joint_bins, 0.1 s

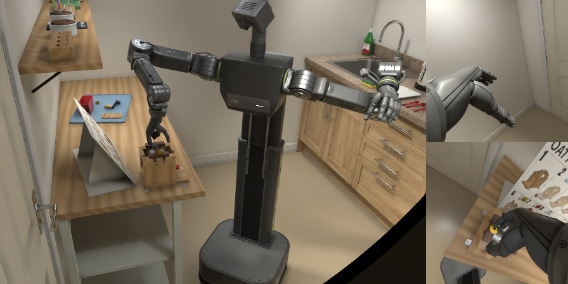R joints 119 57 -127 118 93 -75 115, 438 -230 200, -26 44 -86, 45 -73 -51, 39, tips 13 16 104, 20 68 106, 5 66 106, -9 34 55, -18 33 50. L joints 133 114 -89 118 84 -66 37, 390 501 451, 57 -25 -79, -79 -45 -42, 81, tips 13 10 103, 18 -89 104, 3 -90 105, -11 -90 102, -24 -88 86. Torso joints 807. Base. Camera 1571 520 924, -80 -38 -47, -44 90 2

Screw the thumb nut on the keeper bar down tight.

129 133 127 132 119 137 89 110 128 128 128 128 128 128 128 128 128 128 128 128 128 128 128 128 128 128 128 128 128 128 255 128 128 128 128 128 128 128 128 128 128 128 128 128 128 128 128 128 128 128
